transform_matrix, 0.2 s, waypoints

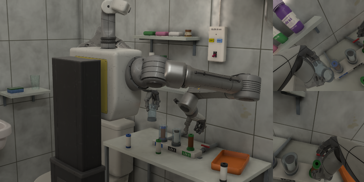R 555 -81 916, 9 36 -93, 98 -20 2, 57, tips 13 14 134, 25 88 135, 6 88 135, -11 88 131. L 508 162 1003, 0 0 -100, -100 0 0, 44, tips 14 -21 134, 25 -81 135, 6 -81 135, -11 -76 132. Base. Camera -857 -1099 1458, 69 70 -19, 71 -70 1
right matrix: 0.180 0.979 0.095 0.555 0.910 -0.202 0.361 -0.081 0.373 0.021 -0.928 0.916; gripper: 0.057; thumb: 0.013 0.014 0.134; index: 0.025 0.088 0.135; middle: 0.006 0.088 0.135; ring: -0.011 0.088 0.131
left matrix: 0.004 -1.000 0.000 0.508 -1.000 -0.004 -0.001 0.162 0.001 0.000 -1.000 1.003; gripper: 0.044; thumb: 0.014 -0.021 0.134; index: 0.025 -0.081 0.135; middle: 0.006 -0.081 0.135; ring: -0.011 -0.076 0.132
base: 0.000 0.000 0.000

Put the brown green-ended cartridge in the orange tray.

right matrix: 0.179 0.979 0.099 0.555 0.910 -0.203 0.363 -0.081 0.375 0.025 -0.927 0.891; thumb: 0.012 0.014 0.134
left matrix: -0.117 -0.993 -0.001 0.501 -0.993 0.117 0.000 0.198 0.000 0.001 -1.000 1.003; gripper: 0.029; thumb: 0.012 -0.040 0.130; index: 0.024 -0.069 0.133; middle: 0.006 -0.075 0.134
